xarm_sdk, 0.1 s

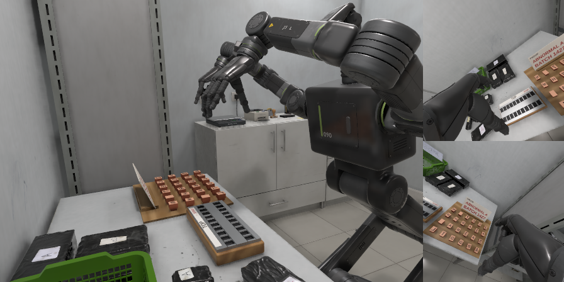R 390 -376 335, 4 7 -100, 100 -7 4, 72, tips 15 -12 123, 16 105 124, 6 44 74, -10 40 66, -21 39 60. L 497 5 335, 0 0 -100, -100 0 0, 96, tips 15 12 123, 21 -106 124, 4 -106 125, -13 -107 122, -28 -104 102. Base. Camera 808 664 415, -36 -91 -21, -92 38 -5
right.set_servo_cartesian([390.2, -375.7, 335.1, 177.9, -4.2, 85.9])
right.set_gripper_position(636)
right.move_thumb(15.1, -12.3, 123.0)
right.move_index(15.6, 105.5, 123.8)
right.move_middle(5.9, 43.5, 74.2)
right.move_ring(-10.2, 40.3, 65.9)
right.move_little(-21.5, 39.4, 59.6)
left.set_servo_cartesian([497.0, 4.7, 334.9, 179.9, 0.1, -90.0])
left.set_gripper_position(850)
left.move_thumb(15.1, 12.0, 123.1)
left.move_index(21.1, -105.7, 124.2)
left.move_middle(4.0, -106.2, 125.3)
left.move_ring(-12.5, -106.9, 121.6)
left.move_little(-28.1, -104.4, 102.2)
base.move(0.0, 0.0, 0.0)

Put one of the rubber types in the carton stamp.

right.set_servo_cartesian([402.2, -407.2, 317.7, 177.3, -6.7, 84.0])
right.set_gripper_position(634)
right.move_thumb(14.9, -12.0, 123.1)
right.move_index(15.7, 105.6, 124.2)
right.move_middle(5.8, 43.2, 74.9)
right.move_ring(-10.2, 39.6, 65.9)
right.move_little(-21.2, 39.4, 59.7)
left.set_servo_cartesian([496.8, 4.7, 334.8, 179.9, 0.1, -90.0])
base.move(-0.1, -0.1, 0.0)
